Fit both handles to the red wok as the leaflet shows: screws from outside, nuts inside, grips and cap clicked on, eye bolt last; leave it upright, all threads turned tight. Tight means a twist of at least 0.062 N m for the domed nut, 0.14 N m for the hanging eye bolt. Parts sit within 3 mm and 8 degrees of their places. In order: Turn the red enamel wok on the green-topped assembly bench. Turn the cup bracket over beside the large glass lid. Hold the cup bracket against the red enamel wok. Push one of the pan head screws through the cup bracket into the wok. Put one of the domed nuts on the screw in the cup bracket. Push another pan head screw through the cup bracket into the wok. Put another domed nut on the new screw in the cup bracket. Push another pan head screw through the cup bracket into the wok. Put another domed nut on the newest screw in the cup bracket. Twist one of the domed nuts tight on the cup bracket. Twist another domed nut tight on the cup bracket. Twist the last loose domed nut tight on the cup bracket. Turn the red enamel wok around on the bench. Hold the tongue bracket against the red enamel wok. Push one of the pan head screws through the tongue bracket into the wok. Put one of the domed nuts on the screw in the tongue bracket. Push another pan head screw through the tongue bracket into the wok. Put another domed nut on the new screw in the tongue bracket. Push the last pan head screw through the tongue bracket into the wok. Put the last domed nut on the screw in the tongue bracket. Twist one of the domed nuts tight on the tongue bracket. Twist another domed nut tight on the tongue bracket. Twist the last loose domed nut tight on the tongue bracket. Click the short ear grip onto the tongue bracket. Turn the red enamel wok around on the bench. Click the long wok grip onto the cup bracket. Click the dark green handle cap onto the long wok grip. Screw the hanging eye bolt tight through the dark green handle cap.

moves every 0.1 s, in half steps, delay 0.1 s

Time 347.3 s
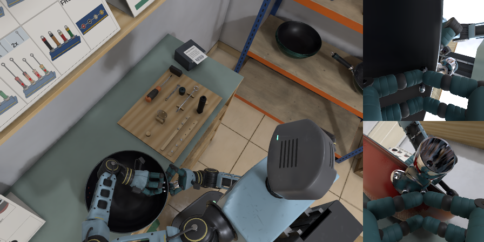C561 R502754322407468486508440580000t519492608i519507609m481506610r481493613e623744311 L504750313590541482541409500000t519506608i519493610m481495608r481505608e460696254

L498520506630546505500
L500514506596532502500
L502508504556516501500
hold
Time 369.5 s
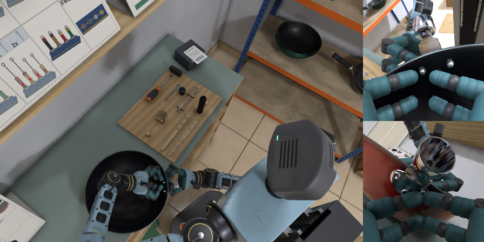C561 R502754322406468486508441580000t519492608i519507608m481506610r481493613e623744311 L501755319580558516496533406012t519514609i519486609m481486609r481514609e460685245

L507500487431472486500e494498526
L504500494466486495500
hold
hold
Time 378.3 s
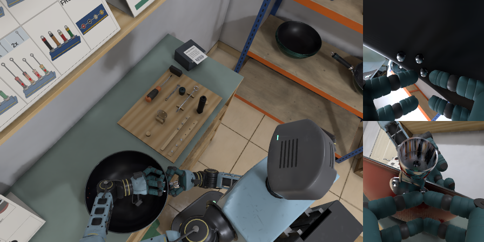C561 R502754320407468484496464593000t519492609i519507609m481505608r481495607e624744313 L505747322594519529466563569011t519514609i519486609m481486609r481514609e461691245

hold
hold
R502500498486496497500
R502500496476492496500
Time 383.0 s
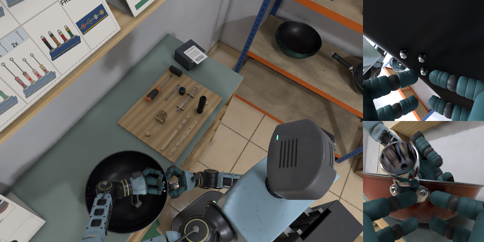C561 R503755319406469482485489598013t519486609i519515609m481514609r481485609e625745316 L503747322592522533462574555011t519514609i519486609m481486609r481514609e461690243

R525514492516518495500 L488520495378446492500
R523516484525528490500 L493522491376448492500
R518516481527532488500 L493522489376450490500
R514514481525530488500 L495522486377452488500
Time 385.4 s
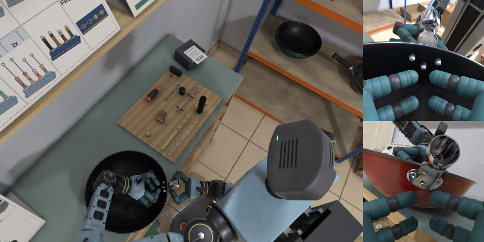C561 R507759316402478497504471596013t519486609i519515609m481514609r481485609e629740303 L499756313583555503516481403011t519514609i519486609m481486609r481514609e459685247

hold
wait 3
R498498500
R492496499
R484492499e489504507
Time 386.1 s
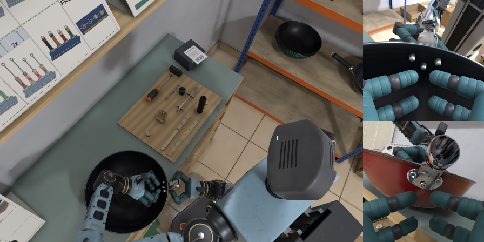C561 R507759316402478497504471596013t519486609i519515609m481514609r481485609e629740303 L499756313583555503516481403011t519514609i519486609m481486609r481514609e459685247

R480490496e489506513
R480490496e489508515
R484492497e491506513
R488494499e493506509
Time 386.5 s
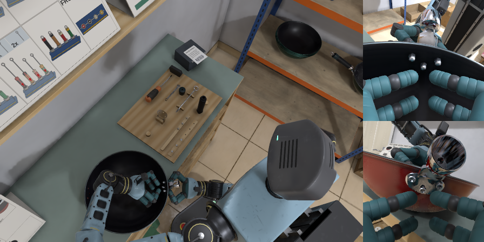C561 R504758316402478498504471596013t519486609i519515609m481514609r481485609e627740304 L499756313583555503516481403011t519514609i519486609m481486609r481514609e459685247

Re496502506
R498498500
hold
hold
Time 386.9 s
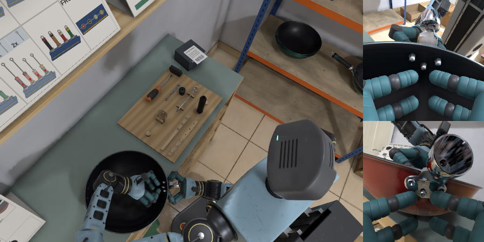C561 R502758316402478497504471596013t519486609i519515609m481514609r481485609e626741305 L499756313583555503516481403011t519514609i519486609m481486609r481514609e459685247

hold
Rt500502500i500497500m500498500r500503500
Rt500505500i500495500m500495500r500505500
Rt500505500i500495500r500505500
Rt500505500i500495500m500495500r500505500
Rt500505500i500495500m500495500r500505500
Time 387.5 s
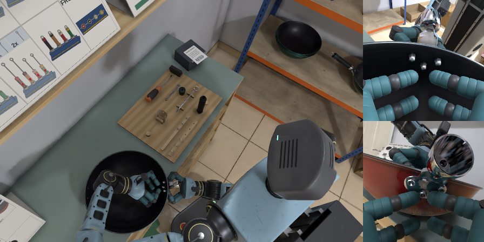C561 R502757316402478497504471596005t519490609i519511609m481511609r481489609e626741305 L499756313583555503516481403011t519514609i519486609m481486609r481514609e459685247

Rt500505500i500495500m500495500r500505500
Rt500500499i500499500m500499500r500501500
Rt500502498i500497497m500498498r500502498
Rt500503497i500494495m500496496r500504496
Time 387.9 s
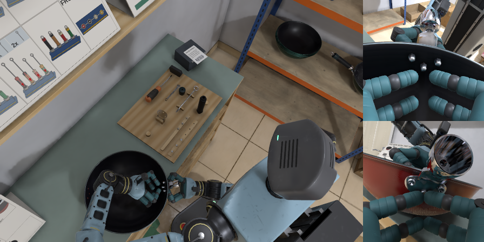C561 R503758316402478497504471596000t519493610i519508610m481507609r481493610e626741305 L499756313583555503516481403011t519514609i519486609m481486609r481514609e459685247

Rt500504497m500495496r500505496
R502498498t500503498i500495497m500497498r500503498
Rt500502499i500497498m500499500r500501499
hold
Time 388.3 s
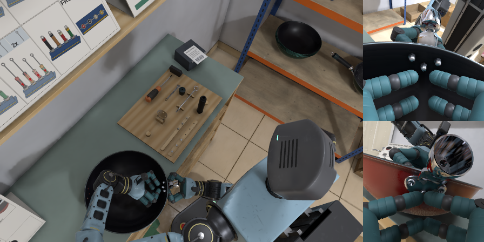C561 R502758316402478497504471596000t519493609i519508609m481506608r481494608e626741305 L499756313583555503516481403011t519514609i519486609m481486609r481514609e459685247

hold
Rm500498501r500502501
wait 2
R502498500r500502501
Rm500497499
hold
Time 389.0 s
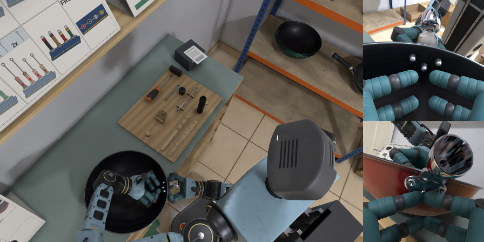C561 R502757316402478497504471596000t519493609i519508609m481506610r481493610e626741305 L499756313583555503516481403011t519514609i519486609m481486609r481514609e459685247

Rr500502501
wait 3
L506502498496502500500
L510506499494504500500
L514506499
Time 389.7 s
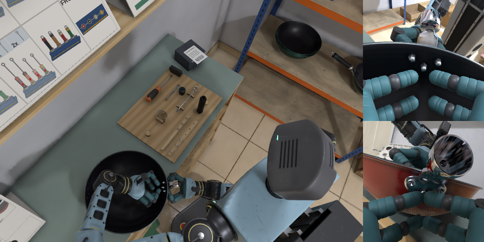C561 R502757316402478497504471596000t519493609i519508609m481506611r481493613e626741305 L499756313583555503516481403011t519514609i519486609m481486609r481514609e459685247

L514506499
L512504499
hold
hold
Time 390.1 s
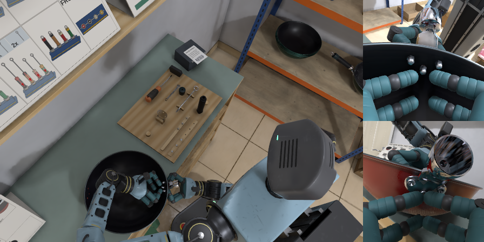C561 R502757316402478497504471596000t519493609i519508609m481506611r481493613e626741305 L501758313584555500514478403011t519514609i519486609m481486609r481514609e459685249

hold
L504498500500502500500t500495500i500505500m500505500r500495500
hold
Lt500495500i500505500r500495500
Lt500495500i500505500m500505501r500495500
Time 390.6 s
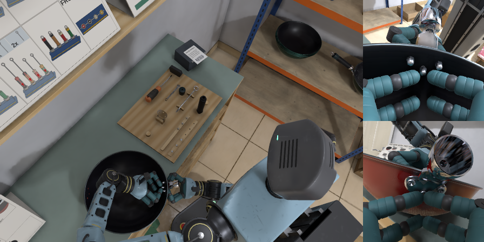C561 R502757316402478497504471596000t519493609i519508609m481506611r481493613e626741305 L501758312584555500514478403007t519512609i519488609m481488609r481512609e459685249

L502498500t500495500i500505500m500505501r500495500
L502498500508502503500t500499500i500500499m500505500r500495500
L504498506546510504500t500498498i500504497m500503497r500497497
L505498514592522507500t500498497i500504496r500497496
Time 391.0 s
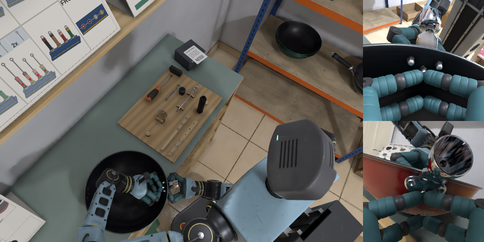C561 R502757316402478497504471596000t519493609i519508609m481506611r481493613e626741305 L501758313584555499513479403000t519507610i519492610m481493610r481507610e459685249

L505496518628530506500t500496498i500506497m500504496r500496496
L504494520644536508500t500496498i500507497r500495497
L505490518644542506500t500495498i500507496m500505497r500495497
L507488519642548509500t500495497i500508495r500494496
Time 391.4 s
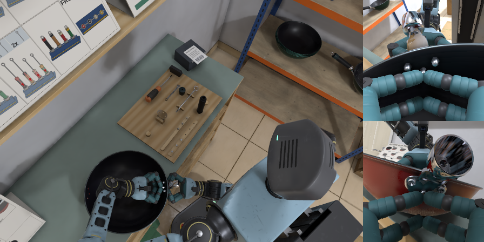C561 R502757316402478497504471596000t519493609i519508609m481506611r481493613e626741305 L501757316583552519499536407000t519507609i519492609m481494608r481506608e461686242

L509484517640552509500m500506496
L511482513638554511500
L511480507638556511500t500494496i500509494m500507495r500493495
L512478503638556511500e493520532
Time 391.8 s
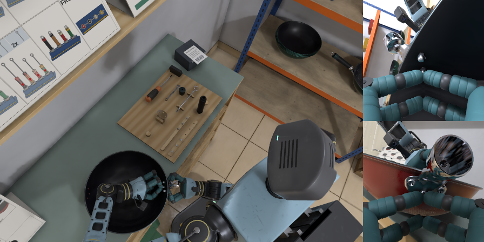C561 R502757316402478497504471596000t519493609i519508609m481506611r481493613e626741305 L502755318588538530479586453000t519506609i519493609m481494608r481505608e461689241

L512478497638556511500t500494495i500510492m500508494r500492494
L513478493638556511500
L513480489638554511500t500493494i500511491m500509493r500491493
L511482485637552513500
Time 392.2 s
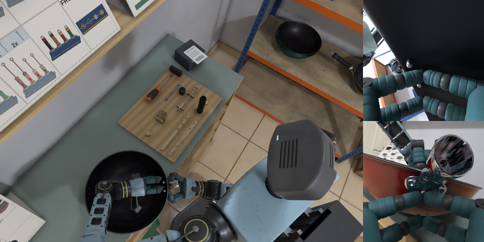C561 R502757316402478497504471596000t519493609i519508609m481506611r481493613e626741305 L503751318595521522471586541000t519506609i519493609m481494608r481505608e461693246

L512486481639546515500t500492494i500512490m500510492r500490492
L510490479639540517500
L508496477641536515500i500514489m500511491r500489491
Rm500497498r500502501 L506500476642534511500
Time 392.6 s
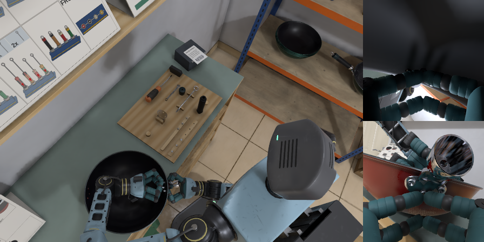C561 R502757316402478497504471596000t519493609i519508609m481506611r481493613e626741305 L504749316598517511483539591000t519506609i519493609m481494608r481505608e461695248

L504504476640536507500t500491493i500514488m500512490r500488490e502506500
L502508478640540505500
Rm500497498r500502501 L502512480638546505500t500490492i500515487m500513489r500487489
Rm500497498 L499516484638552507500
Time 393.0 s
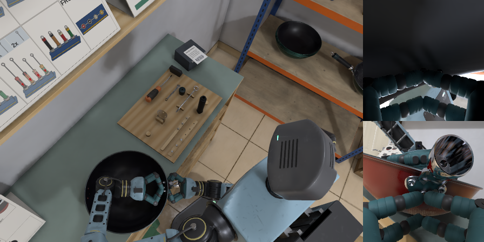C561 R503757316402478497504471596000t519493609i519508609m481505610r481493615e626741305 L505749312598517504504454589000t519506609i519493609m481495608r481505608e461696247

L497518488636556509500
L497520492636558511500
L496522496636558511500
L496522500636558511500
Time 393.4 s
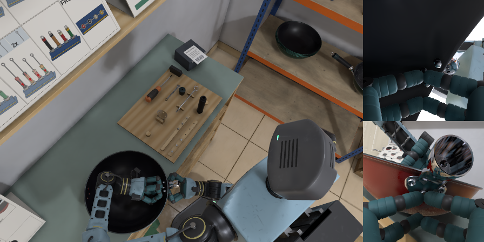C561 R503757316402478497504471596000t519493609i519508609m481504609r481493617e626741305 L504751309597523492524410537000t519506609i519493609m481495608r481505608e461699250

L496520506638558511500e498496498
L495518508630554511500
L497514508594540508500
L500508504554522504500
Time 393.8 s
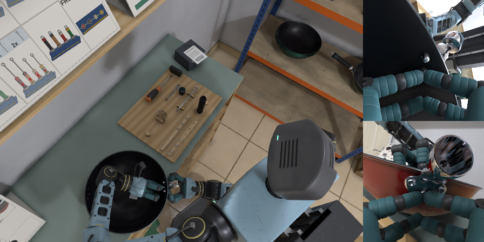C561 R502757316402478497504471596000t519493609i519508609m481504609r481493617e626741305 L502755310590540485528418449000t519507609i519493609m481495608r481505608e461699250

hold
hold
hold
L504502500498500502500
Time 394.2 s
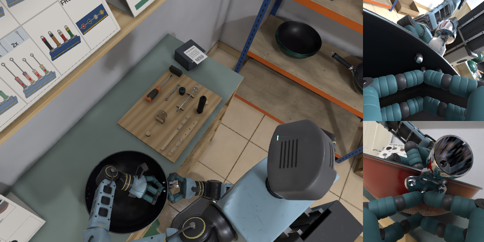C561 R502757316402478497504471596000t519493609i519508609m481504609r481493617e626741305 L502756310588545487523434429000t519507610i519493609m481495608r481505608e461699249

hold
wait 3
Lt500493495i500510493m500508494r500492494
Lt500499499i500502499m500501499r500499499
Lt500502500i500498500m500498500r500502500
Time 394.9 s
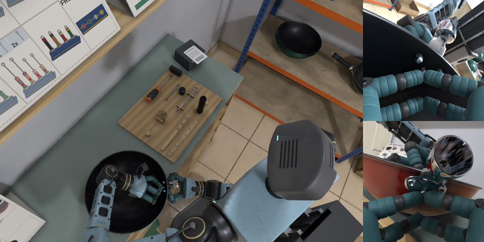C561 R502757316402478497504471596000t519493609i519508609m481504609r481493617e626741305 L502756310588545487523434429000t519507610i519493609m481495608r481505608e461699249

Lt500504500i500496500m500496500r500504500
L504500498t500508500i500492500m500494499r500507499
Lt500508500m500494500r500507500
Lt500505500i500496500
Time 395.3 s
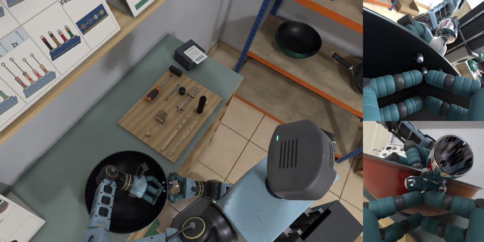C561 R502757316402478497504471596000t519493609i519508609m481504609r481493617e626741305 L502757310588545486523433429005t519511609i519490609m481491608r481509608e461699249

Lt500502500
hold
hold
L502496498486494499500t500500501
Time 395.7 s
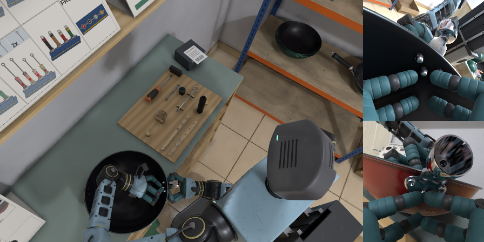C561 R502757316402478497504471596000t519493609i519508609m481504609r481493617e626741305 L502756310588545486524433429012t519515609i519486609m481486609r481514609e461699249

L502492494448478496500
L505486490408462493500
L507482491380450490500
L508478495368446489500
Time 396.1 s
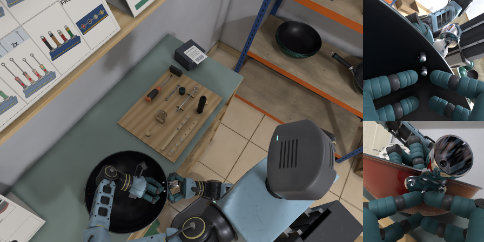C561 R502757316402478497504471596000t519493609i519508609m481504609r481493617e626741305 L502756310590542486527424441013t519515609i519486609m481486609r481514609e461699250

L510476499364446489500
L510478503362444489500e498490494
L509478507362444489500
L509480511362444491500
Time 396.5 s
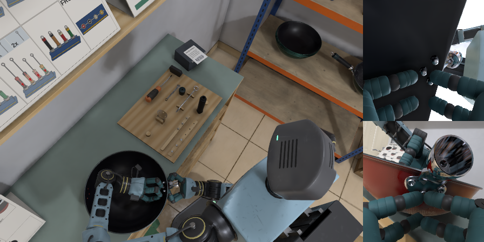C561 R502757316402478497504471596000t519493609i519508609m481504609r481493617e626741305 L503752309596525490526407524013t519515610i519486609m481486609r481514609e461699250

L509482515362448493500
L507486517362452495500
L504490520360458495500
L502494522360464493500
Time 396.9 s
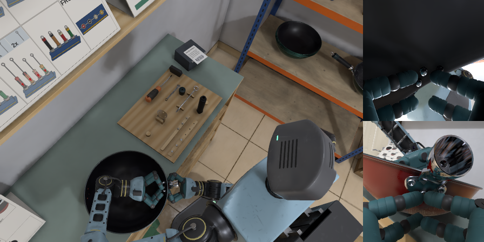C561 R502757316402478497504471596000t519493609i519508609m481504609r481493617e626741305 L504749312598517504505451587012t519515609i519486609m481486609r481514609e461696247

L500498524360468489500
Rm500497499r500502501 L498502522361466487500e495492516
L498506520361460485500
L497510518361454485500
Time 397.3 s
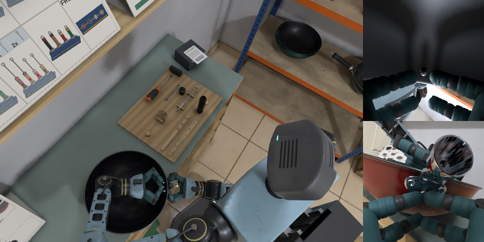C561 R502757316402478497504471596000t519493609i519508609m481504609r481493617e626741305 L504748315598517509488517598012t519515610i519486609m481486609r481514609e461695248

Rm500497498r500502501 L495516514363448485500
L493518511363444487500
Rm500497498 L494518505364442489500
L494518502364442489500
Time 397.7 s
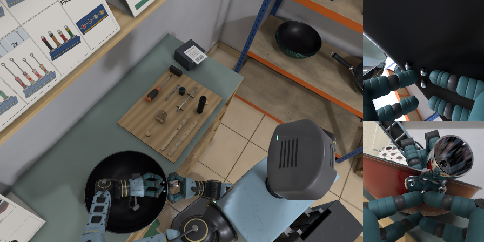C561 R502757316402478497504471596000t519493609i519508609m481502609r481492620e626741305 L503750318596519520473580553012t519515610i519486609m481486609r481514609e461693246

L494520498364444489500
L495520494362444489500
L495518490362444489500
L497514484362444491500
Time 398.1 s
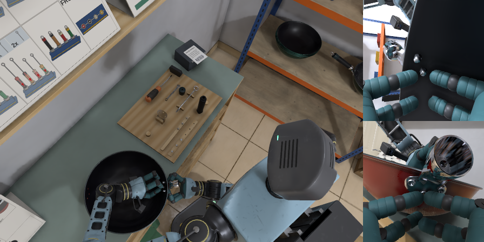C561 R502757316402478497504471596000t519493609i519508609m481501608r481492621e626741305 L502754319589535530476590465012t519515610i519486609m481486609r481514609e461689242

L499512482358448494500
L502510480354454496500e488482527
L506506480350460494500
L506502480366468495500
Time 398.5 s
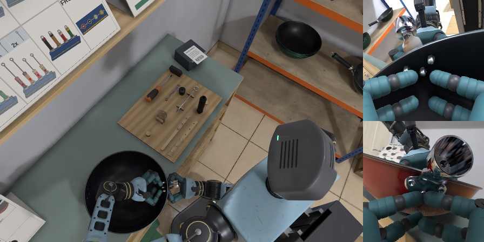C561 R502757316402478497504471596000t519493609i519508609m481501608r481492621e626741305 L501757316584550523496547412012t519515610i519486609m481486609r481514609e461687241

L505500486408480497500
hold
hold
Lt500499499
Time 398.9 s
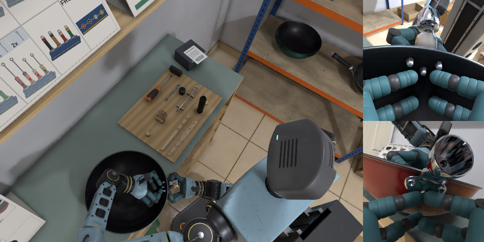C561 R502757316402478497504472596000t519493609i519508609m481501608r481492621e626741305 L501758313583555500513480403012t519514609i519486609m481486609r481514609e459685249

hold
hold
hold
hold
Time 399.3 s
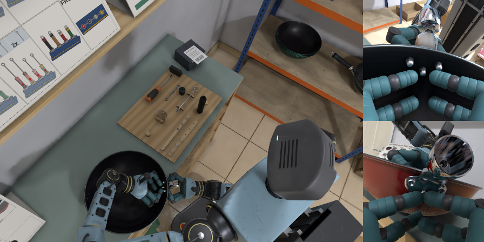C561 R502757316402478497504471596000t519493609i519508609m481501608r481492621e626741305 L501758313583555499513479403012t519514609i519486609m481486609r481514609e459685249

hold
Lt500500501
L502498500500498500500t500496500i500505500m500505500r500495500
hold
L502500500t500495500i500505500
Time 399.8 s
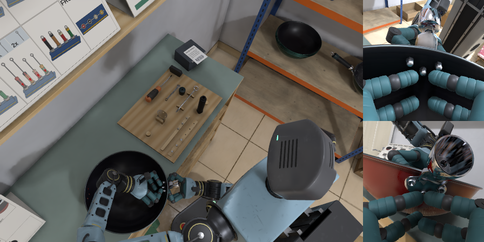C561 R502757316402478497504471596000t519493609i519508609m481501608r481492621e626741305 L501758313583555499513479403008t519512609i519488609m481488609r481512609e459685249

L502500500t500495500i500505500m500505500r500495500
Lt500495500i500505500m500505500r500495500
Lt500496500i500505500m500505500r500495500
L504498502516504501500t500498498i500504497m500503497r500497497
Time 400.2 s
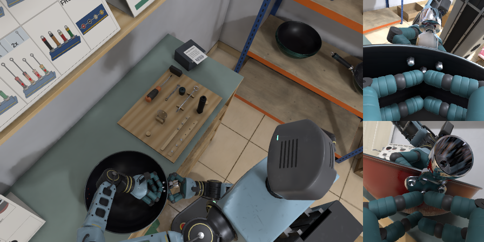C561 R502757316402478497504471596000t519493609i519508609m481501608r481492621e626741305 L501758313583555500514479403000t519507609i519492610m481493609r481507609e459685249

L503500510560512505500m500502497r500498497
L505498516604524508500
L505496518634532509500
L505492518644538508500t500497498m500503498r500497498
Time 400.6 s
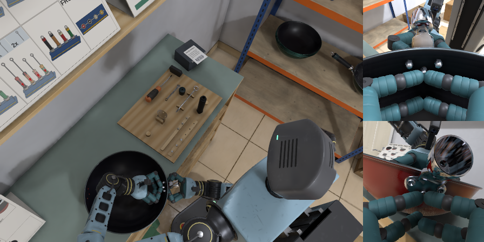C561 R502757316402478497504471596000t519493609i519508609m481501608r481492621e626741305 L501758315583555512506513401000t519507609i519493609m481494608r481506608e460686245

L505490518644544508500
L507486519642550509500i500505497m500504498r500496498
L507484515640552511500
L509480511638554511500t500496498i500506496m500505497r500495497
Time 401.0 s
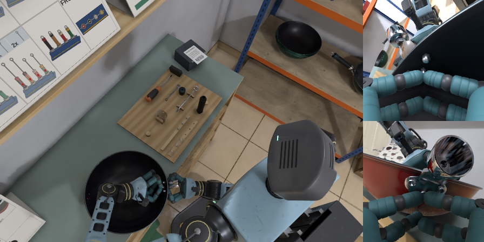C561 R502757316402478497504471596000t519493609i519508609m481501608r481492621e626741305 L502756318586541530483579441000t519507608i519493609m481494608r481506608e462688240

L509478507638554511500i500507495m500506496r500494496
L512478501637556513500t500495497i500508495e493520532
L512478497637556513500i500509494m500507495r500493495
L513480493637556513500
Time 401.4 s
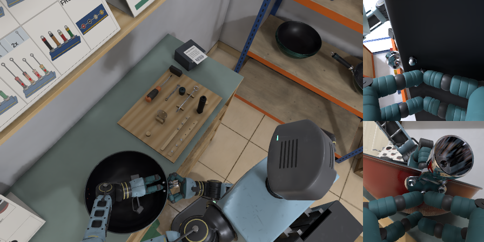C561 R502757316402478497504471596000t519493609i519508609m481501608r481492621e626741305 L503752319593524527470594517000t519507609i519493609m481494608r481506608e461692244

L513482489637554513500t500494495i500510492m500508494r500492494
L511484483637550515500
L510488479639544517500t500493495i500511491m500509493r500491493
L508492477641538517500
